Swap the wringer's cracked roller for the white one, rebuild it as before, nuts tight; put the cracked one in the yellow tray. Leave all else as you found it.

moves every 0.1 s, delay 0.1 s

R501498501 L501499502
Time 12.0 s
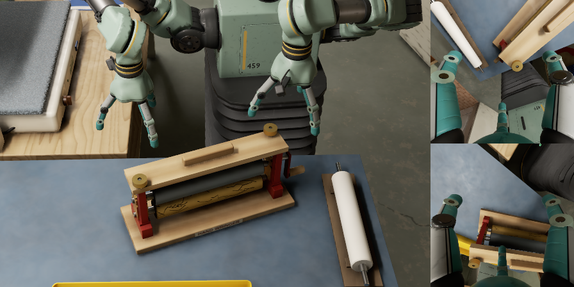C543 R453735522500600500599500512142t500418647i571541647m429541647e419664583 L540716512500600500401500488142t500582647i571459647m429459647e598673549

R501496501 L501497502
R501490501e501492497 L501490502e498493499
R501481502e501483497 L501481501e498484499
R501472502e501475498 L501472501e498475500
R501468502e502472498 L501468502e497471501
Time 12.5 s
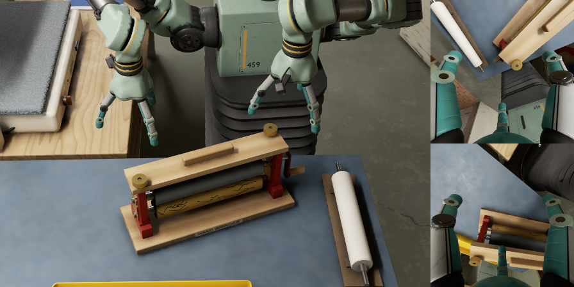C543 R453733522500600500599500512142t500418647i571541647m429541647e420662583 L540713512500600500401500488142t500582647i571459647m429459647e598670549

R501468502e502472498 L501469502e497472501
R501470501e502473497 L501471501e497474500
R501473501e501474497 L501473501e498476498
R501474501e501475497 L501474501e498476498
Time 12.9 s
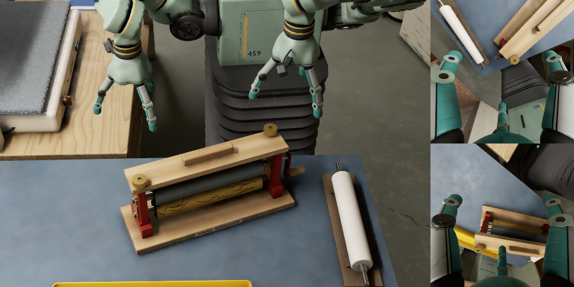C543 R453722522500600500599500512142t500418647i571541647m429541647e420652584 L540702512500600500401500488142t500582647i571459647m429459647e598660549

R501475501e500475497 L501475502e499476498
R501479502e499477495 L501480502e501479496
R501487502 L502487502
hold
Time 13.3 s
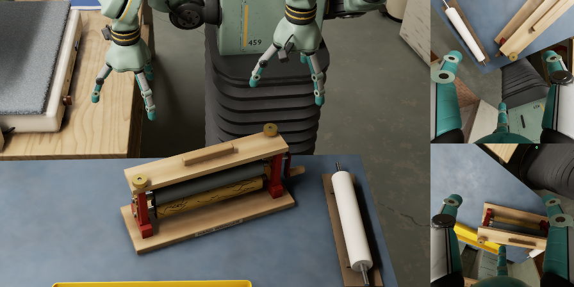C543 R453714522500600500599500512142t500418647i571541647m429541647e420643583 L540694512500600500401500488142t500582647i571459647m429459647e598652549

hold
hold
hold
hold
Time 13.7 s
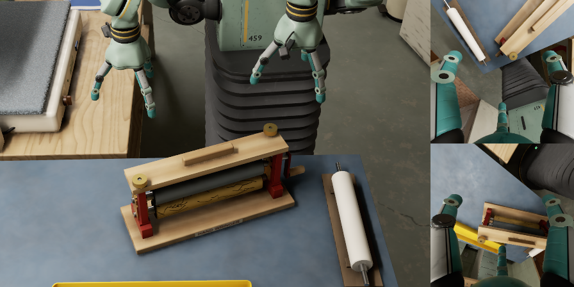C543 R453713522500600500599500512142t500418647i571541647m429541647e419642583 L540693512500600500401500488142t500582647i571459647m429459647e598650548

R495498510t500504500i497498500m503498500 L504506505500505500500t500496500i496502500m504502500
R488500519t500512500i490494500m510494500 L507514507500512500500t500488500i489506500m511506500
R479501532i490494500m510494500 L512526510500520500500t500488500i490506500
R473502541t500510499i491495499m509495499 L515533512500526500500t500490500i491506500m509506500
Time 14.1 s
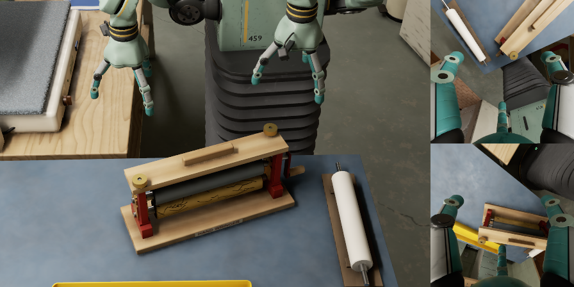C543 R451713524500600500599500511138t500423647i567539647m433539647e418642586 L541695513500600500400500493138t500577647i567461647m433461647e600651548

R467502549t500507499i491495499m509495499 L518540515500532500500t500493500i491506500m509506500
R464503552t500506500i490495500m510495500 L519544516500535500500t500495500i490506500m510506500
R463503554t500505500i489494500m511494500 L519543516500534501500t500495500i490505500m510505500
R464506553t500506500i489494500m511494500 L517539515500531501500t500494500i490505500m510505500
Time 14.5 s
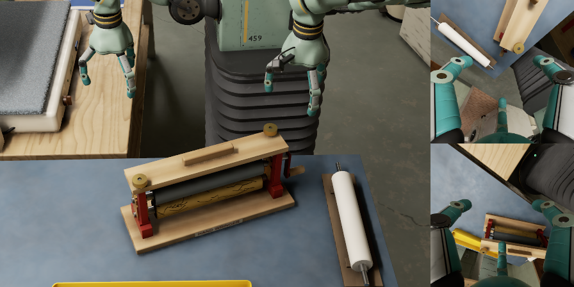C543 R440715539501600499599499511111t500435646i555532646m445532646e409648602 L546708517500600500404500528111t500565647i554469647m446469647e610658545

R473516547t500507500i490494500m510494500 L514530512500524500500t500493500i490505500m510506500
R486527537t500508500i490494500m510494500 L511522509500518500500t500492500i490506500m510506500
R507537514t500509500i490494500m510494500 L507513505500510500500t500492500i490506500m510506500
R524539492t500509500i490494500m510494500 L504506502500505500500t500491500i490506500m510506500
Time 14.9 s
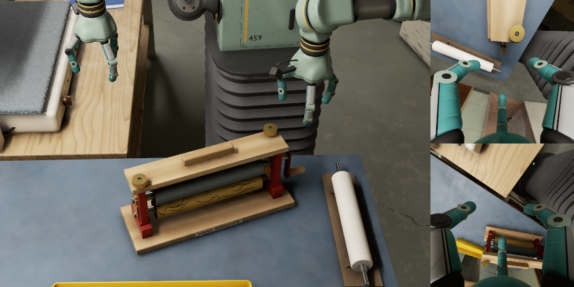C543 R430720555501600499599499512088t500442646i542525647m458525647e404656621 L551720521500600500418500557089t500558647i543475647m457475647e617665544

R535534474t500509500i490494500m510494500 Lt500491500i490506500m510506500
R537525466t500511500i490494500m510494500e490517433 L501499500t500492500i489506500m511506500
R535513461t500512500i496497500m504497500e500508433 Lt500489500i495503500m505503500
R533503457t500512500i496497500m504497500 Lt500488500i495503500m505503500
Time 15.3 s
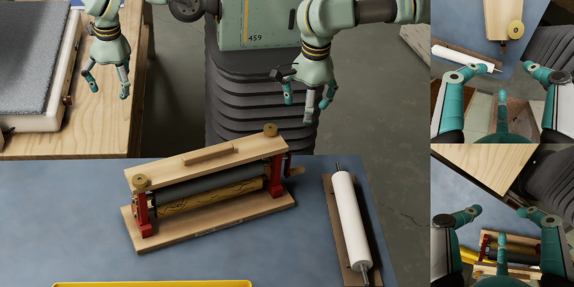C543 R439732549500600501599500512063t500454646i531518647m469518647e400661606 L552722521500600500420500560064t500547647i531482647m469482647e618666544

R532493453t500512500i497498500m503498500 Lt500488500
R533486449t500508498i487493496m513493496 Lt500496499i494503498m506503498
R533482446t500502500i498499500m502499500 Lt500483494i477514489m523513489
R533481444t500508498i490495497m510495497e537480447 L501499501t500496499i496503499m504502499
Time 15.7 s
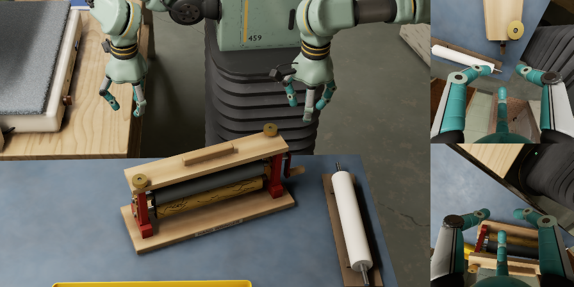C543 R450732533500600501599500511044t500468646i525514646m475514646e406657585 L551722521500600500420500560048t500534647i526485647m474485647e618666544

R532482443t500522492i477487488m523487488e538485449 Lt500482494i482510491m518510491
R532483443t500501500i501501500m499501500e540489450 Lt500504503i512493505m488493505
R532485443t500494503i510506504m490506504e543491451
R533487444t500487505i517510507e540501450
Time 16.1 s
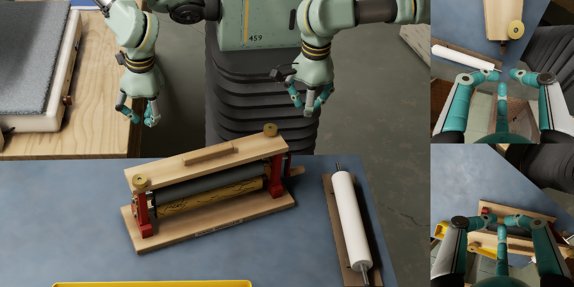C543 R461727514500600501599500511009t500483641i509505640m491505640e419650568 L551722521500600500420500560016t500521643i512493641m488493641e618666544

R533489444e537512449
R533492443e536520449
R531494445e539521452
R529495449499500500500m499500500e538524455
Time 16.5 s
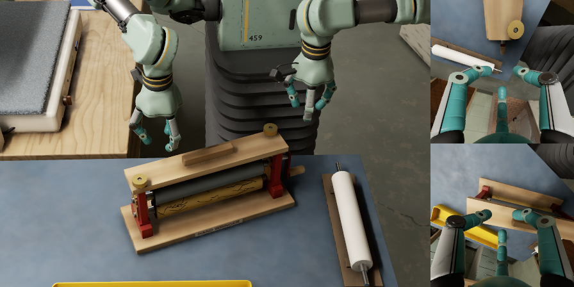C543 R472723494500600501599500512043t500470646i525515646m475515647e433652551 L552722521500600500420500560043t500530647i525485646m475485646e618666544

R526495456e530534458
R521495466e519543462
R515497477e511544469
R507498488e507529481
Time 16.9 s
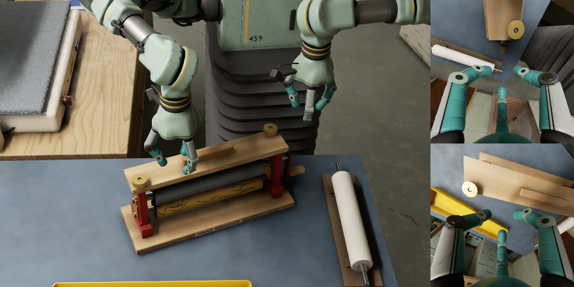C543 R481722477500600501599500512044t500470646i525515646m474515647e443662537 L552722521500600500420500560043t500530647i526485646m474485646e618666544

Re504515491
hold
hold
hold
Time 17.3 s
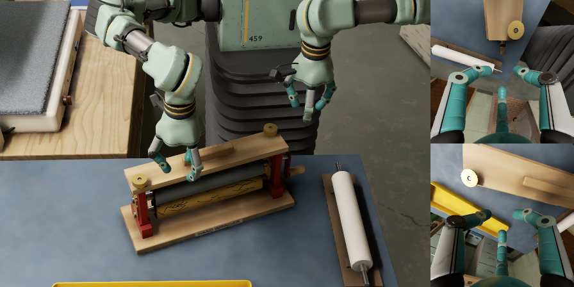C543 R483722474500600500599500512044t500470646i525515646m474515647e444669533 L551722521500600500420500560043t500530647i526485646m474485646e618666544

hold
hold
R502498502 L502498502
R502497503
hold
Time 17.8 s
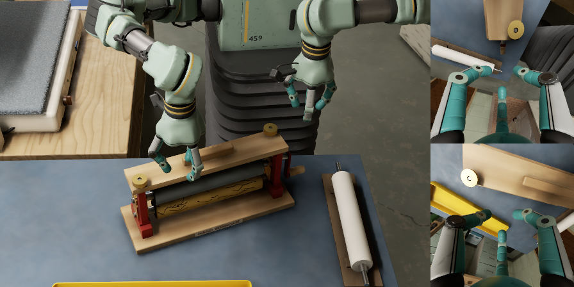C543 R483722474500600500599500512044t500470646i525515646m474515647e444669533 L552722521500600500420500560043t500530647i526485646m474485646e618666544

hold
hold
hold
R494496508
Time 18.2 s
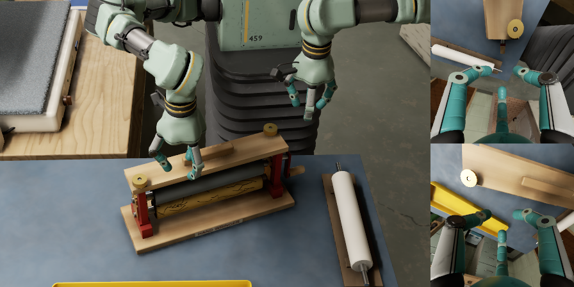C543 R483722474500600500599500512044t500470646i525515646m474515647e444669533 L552722521500600500420500560043t500530647i526485646m474485646e618665544

R485492515
R472486525
R463482532
R457479538e460494531
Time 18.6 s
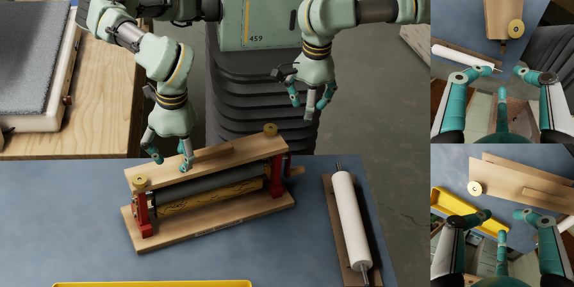C543 R477719479500600500599500512044t500470646i525515646m474515647e439668536 L552722521500600500420500560043t500530647i526485646m474485646e618665544

R454478541e460496533
R452478541
R452478541
R452478541
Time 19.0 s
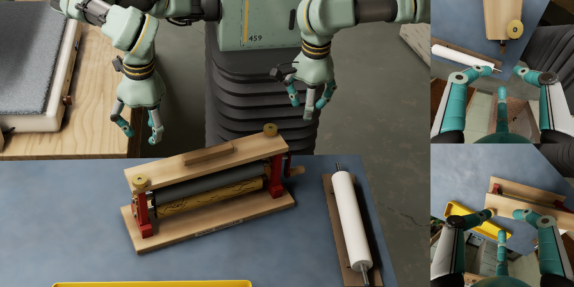C543 R461712492500600499599500512044t500470646i525515646m474515647e424666549 L552722521500600500420500560043t500530647i526485646m474485646e618665544

R453478542
R453478543
R453478543e474502540
R453479544e475505540
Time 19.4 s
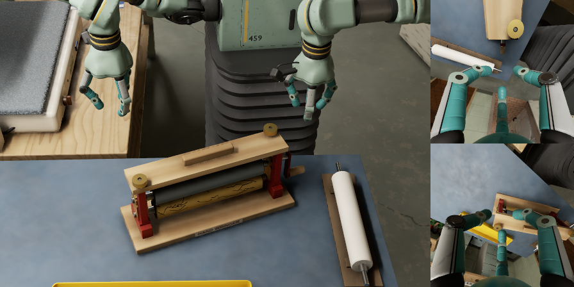C543 R444705506500600499599500512044t500470646i525515646m474515647e411664564 L552722521500600500420500560043t500530647i526485646m474485646e618666544

R454481545
R455482547
R456483549e484501546
R456484550e487500548
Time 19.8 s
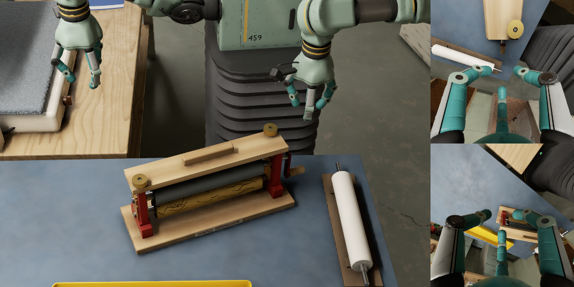C543 R427699521501600499599499512044t500470646i525515646m474515647e402667579 L552722521500600500420500560043t500530647i526485646m474485646e618665544

R457485551e490498548
R458488552e491501549
R460491554e494500552
R463498555e497500556
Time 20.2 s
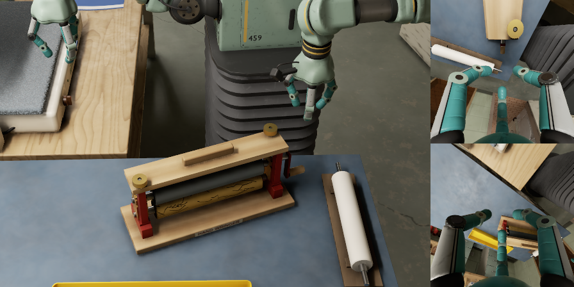C543 R413695538501600499599499512044t500470646i525515646m474515647e397668597 L552722521500600500420500560043t500530647i526485646m474485646e618666544

R466504556e502497560
R474515556e501507559
R482527555e500518556
R494540548e496533546
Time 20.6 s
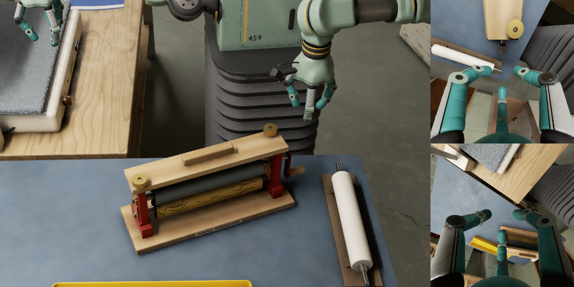C543 R401698556501600499599500512044t500470646i525515646m474515647e396669617 L552722521500600500420500560043t500530647i526485646m474485646e618666544

R504550539e494542537
R515555526e492547523
R523558515
R530557505
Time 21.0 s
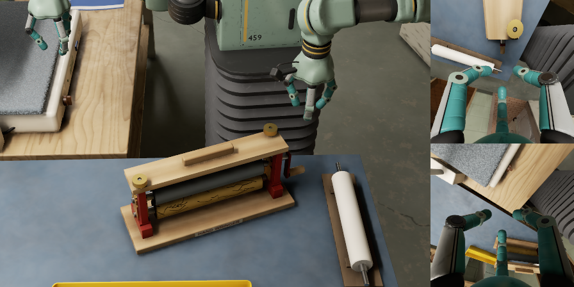C543 R403715569500600499599500512044t500470646i525515646m474515647e395683632 L552722522500600500420500560043t500530647i526485646m474485646e618666544

R534556497
R538552490
R540548483
R543542476
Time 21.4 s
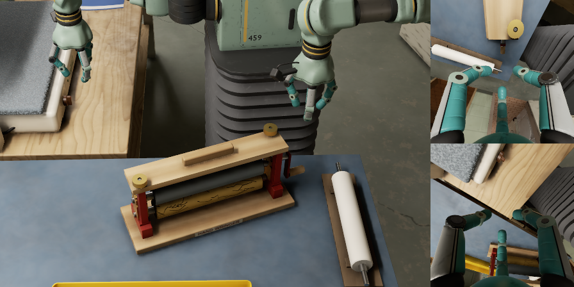C543 R414735567500600500599500512044t500470646i525515646m474515647e392697631 L552722521500600500420500560043t500530647i526485646m474485646e618666544

R545535470
R547526464
R547516459
R546505455
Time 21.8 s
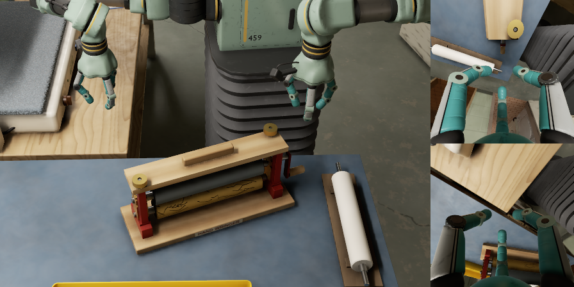C543 R429747556499600500599501512044t500470646i525515646m474515647e389702615 L552722521500600500420500560043t500530647i526485646m474485646e618666544

R544495452
R542487451
R540480451e521494424
R538475451e526490429
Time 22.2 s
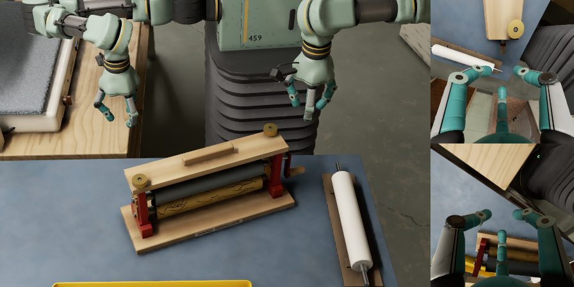C543 R444746539500600500599500512044t500470646i525515646m474515647e392703587 L552722521500600500420500560043t500530647i526485646m474485646e618666544

R536471451e529484435
R534470451
R533468451
R533469450
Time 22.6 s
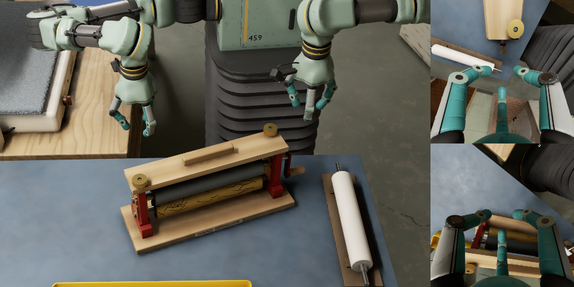C543 R456737522500600500599500512044t500470646i525515646m474515647e401698564 L552722521500600500420500560043t500530647i526485646m474485646e618666544

R532470450
R532472448
R531475447
R531479445
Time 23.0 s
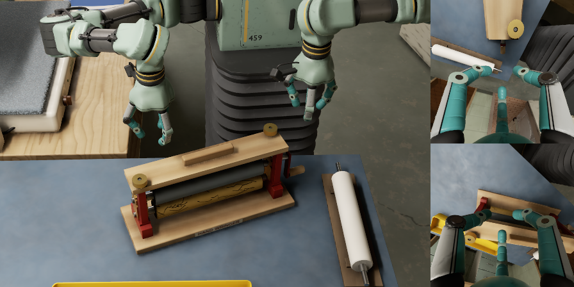C543 R467727504500600501599500512044t500470646i525515646m474515647e414691548 L552722521500600500420500560043t500530647i526485646m474485646e618665544

R531484445
R530489447
R528493450
R523495459
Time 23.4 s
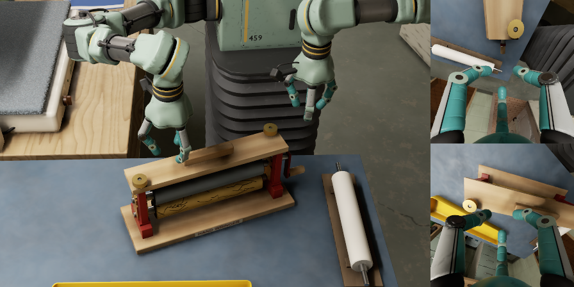C543 R478722485500600501599500512044t500470646i525515646m474515647e430684535 L552722521500600500420500560043t500530647i526485646m474485646e618665544

R517496469
R510497482
R505498493
hold
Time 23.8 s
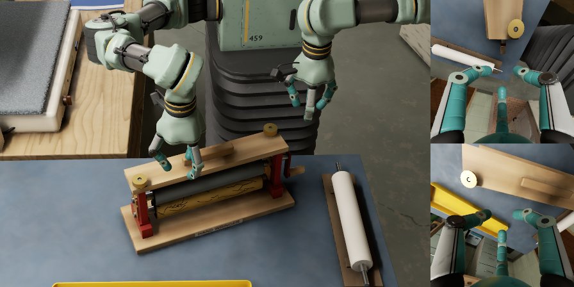C543 R483721474500600501599500512044t500470646i525515646m474515647e442682529 L552722521500600500420500560043t500530647i526485646m474485646e618665544

hold
hold
hold
B500492493
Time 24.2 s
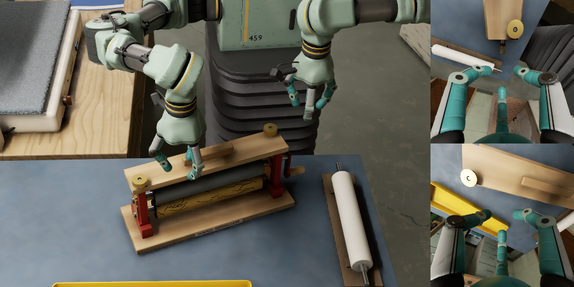C543 R483721474500600500599500512044t500470646i525515646m474515647e443682529 L552722521500600500420500560043t500530647i526485646m474485646e618665544

B498480483
B497469474
B497468473
B499477480
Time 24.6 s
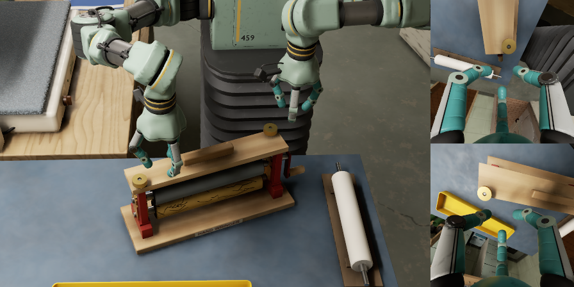C543 R469721476499600500600501507044t500470646i525515646m474515647e432682532 L540722520499600500423500564043t500530647i526485646m474485646e608665541

hold
hold
hold
hold
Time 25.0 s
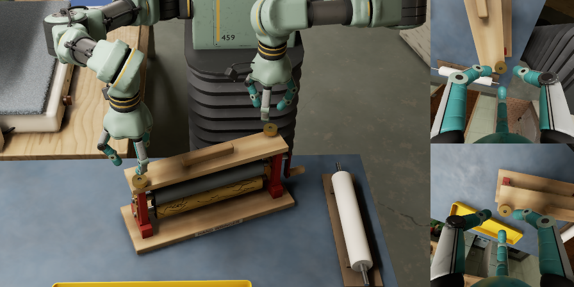C543 R459722478500600500600500504044t500470646i525515646m474515647e423682535 L531722520500600500425500566043t500530647i526485646m474485646e600665538

hold
hold
hold
hold
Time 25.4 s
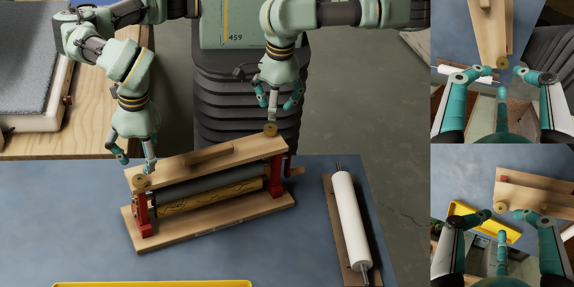C543 R460722478500600500600500504044t500470646i525515646m474515647e423682535 L532722520500600500425500566043t500530647i526485646m474485646e600665538

hold
hold
hold
hold
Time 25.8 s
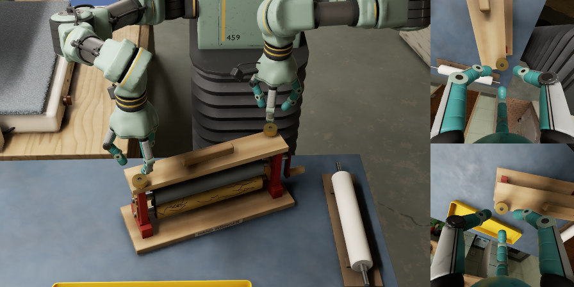C543 R460721478500600500600500504044t500470646i525515646m474515647e423682535 L532722520500600500425500566043t500530647i526485646m474485646e600665538

R498508502m501499499 L498508501t500499500i499500500
R497518502t500505498i493496498m508496497 L498517501t500494498i494504498m506504498
R498528501t500502500i499499500m501500500 L499528501t500499500i499500500m500501500
R500531501t500507498i491495497m509495497 L500531500m500500501
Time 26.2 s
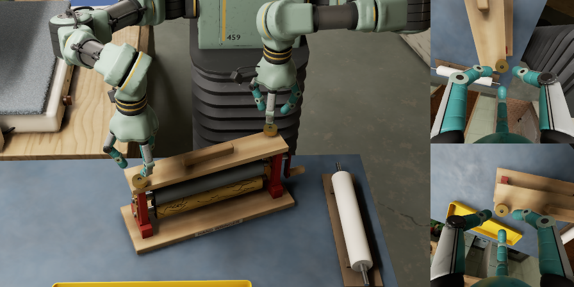C543 R459725478500600500600500504038t500472646i523514646m477513645e423684535 L531725520500600500425500566038t500527646i523487646m477486646e600667537

R501530501t500499501i503501501m497502501 L501530501m498499501
R502525502 L502525501
R501515502 L501516502
hold
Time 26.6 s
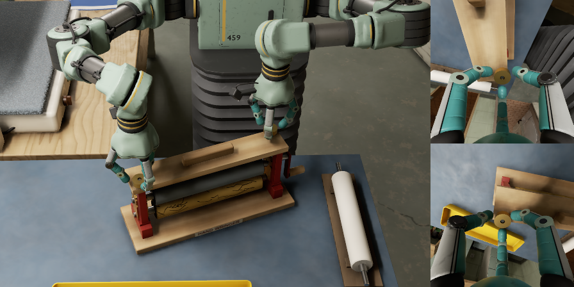C543 R459736478500600500600500504038t500473646i523513646m477514646e420691535 L531735520500600500425500566041t500528647i524486646m475486647e600673534

hold
Rt500504500i496498500m503498500 Lt500496500i497502500m504502500
R501499501 Lt500495500
Rt500505500i496498500 Lt500495500i496502500m504502500
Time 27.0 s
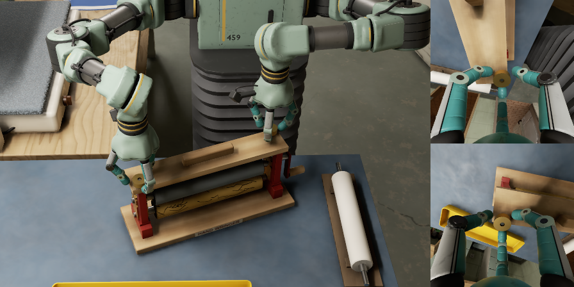C543 R459737478500600500600500504038t500474646i523513647m476514646e420692535 L531737520500600500425500566038t500527647i523486646m477487647e600675534

Rt500504500i496498500m503498500 Lt500495500i496502500m504502500
Rt500504500i496498500m503498500 Lt500495500i496502500m504502500
Rt500503500i496498500m503498500 Li496502500m504502500
Ri500500499m504498500 Lt500495497i494504497m508505496
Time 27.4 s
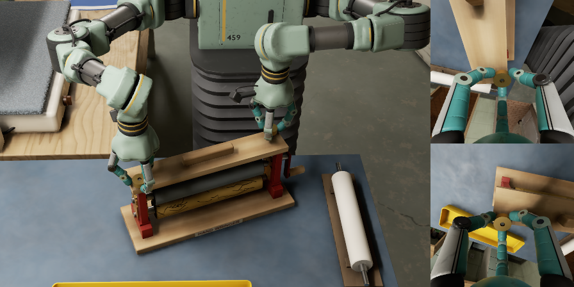C543 R459737478500600500600500504029t500479647i520511647m480512646e420692535 L531737520500600500425500566028t500521647i519488647m480488647e600675534

Rt500507497i490494495m509495496 Lt500488494i485509492m516510491
Rt500515493i480489489m519489490 Lt500485492i481512489m520512488
Rt500518491i477487487m522488487 Lt500484492i481511489m520512488
R501498502500496500500t500517492m520488488 L501498501500496500500i481511489m520512488
R501498502500479500500 L501498501500478500500
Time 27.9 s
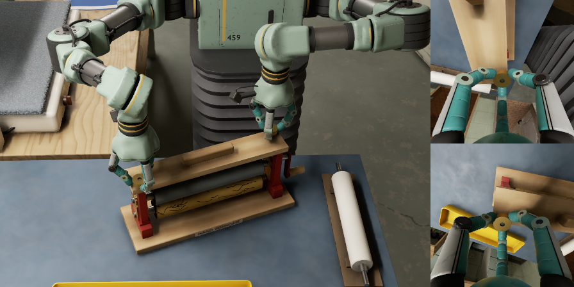C543 R459737478500600500600500504025t500480646i518511646m482511646e420692535 L531737520500600500425500566025t500520646i517490646m482489646e600675534

R501497502500458500500 L501498501500457500500m520513488
R501497501500443500500 L501497501499441500500
R501497501500437500500 L501497501499435500500
R501497502500435500500t500517491i479485487m522488487 L501498502499433500500
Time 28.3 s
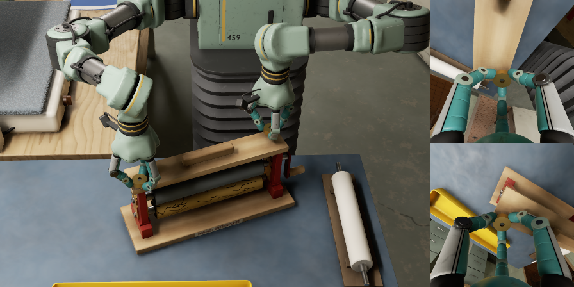C543 R459737478500600500591500541025t500481646i517511646m481510646e420690535 L531737520500600500405500532025t500520646i517490645m482489646e600676533

R501498502500435500500 L501498501500433501500t500482490i478513486m523515485
R501498502500435500500t500520489i476484484m525487484 L501498501500433501500t500479489i476515484m525517483e501514496
R501497502500435500500t500522488i473483482m528486482 L501497501500433500500t500477487i473516481m528518480
R501497502500435500500t500523487i472482480m529485480 L501497502500433500500
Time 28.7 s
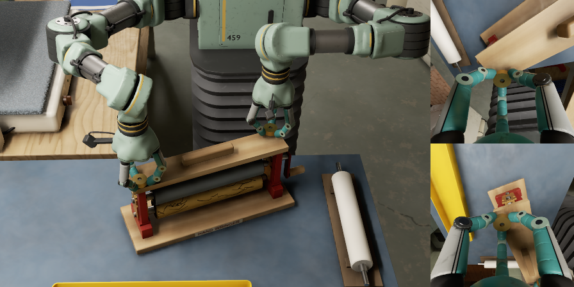C543 R459737478500600500537500593024t500481646i517510646m481510646e420687536 L531737520500600500411500455024t500519645i517489645m482489646e601679533

R501497502500435500500 L500497502500434500500
R501497502500435499500 L500497502499434500500e498514496
R501497502500435500500 L501497502500434500500
R501497503500435500500 L500497502500433500500
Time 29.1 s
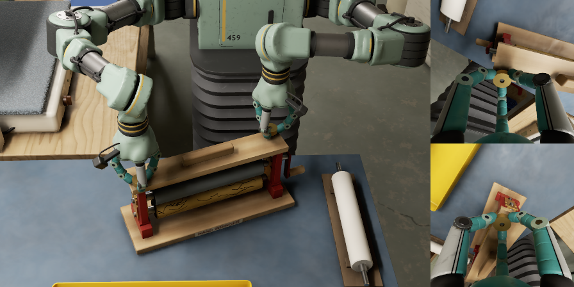C543 R459737477500600500461500592024t500481646i517510646m482510645e420683537 L531737520500600500469500405024t500519645i517489645m482489646e600684531

R501497503500435500500 L500497501500433500500
R501497503500435500500 L500497502500433500500
R500497503500435500500 L500497502499433500500e496517496
R500497502500436500500 L500497502499433500500
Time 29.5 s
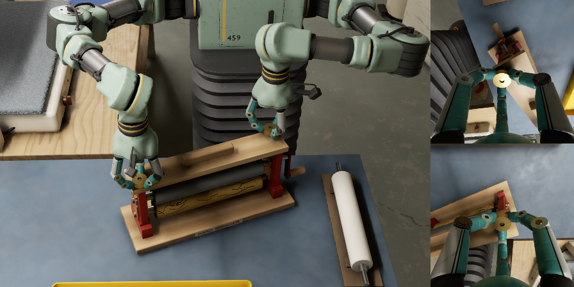C543 R460737477500600500408500539024t500481646i517510646m483510645e421681537 L531737520500600500546500411024t500519645i517489645m483489646e600689530

R500497502500436500500 L500497501500433500500t500478488i474517481m526519481
R500497502500436500500 L501497501500434500500
R500497503500435500500t500521489i476482484m525485484 L501497501500434500500
R500497502500435500500t500522488i474482482m526485483 L501497501500434500500
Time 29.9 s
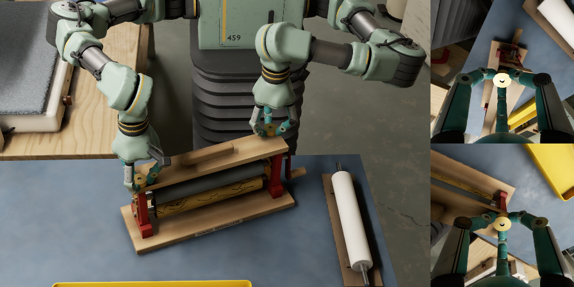C543 R460737478500600500406500465024t500481646i517510646m483510645e421679538 L531737520500600500595500470024t500519645i517490645m483489646e599695529

R500497502500438500500t500518491i479485487m521487487 L501497501500436500500t500483492i479513487m520515487
R500497502500455500500t500506497i492495496m507495496 L501497501500453500500t500494498i492505497m507505497
R500497502500477500500t500499500i500501500m499500500 L501497501500476500500t500501500i500499500m499500500
R500498502500512500500t500498500i501502500m498501500e503506496 L501498502499512500500t500502500i502499500m498499500
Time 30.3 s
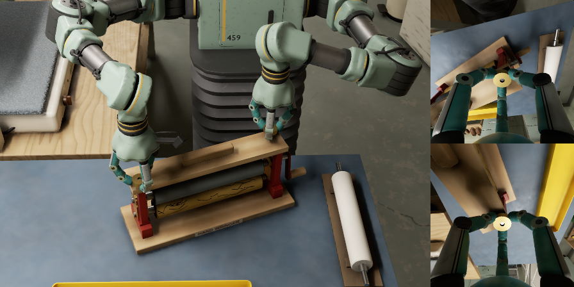C543 R460737478500600500453500412025t500480646i518510646m483511645e421677538 L531737520500600500591500542025t500520646i518490646m482489646e597699528

R500498502500542500500t500497500i502502500m497502500 L501498502499542500500t500503499i502498499m497498499
R500499502500562500500t500496500i502502500m497502500 L501499502500562500500t500503499i503498499m497498499e504487502
R501499502500569500500t500493500i505503500m494503500 L501499501500569500500t500506500i505497500m495497500
R501499501501569500500m495502501 L501499501500569500500i505497501m495498501
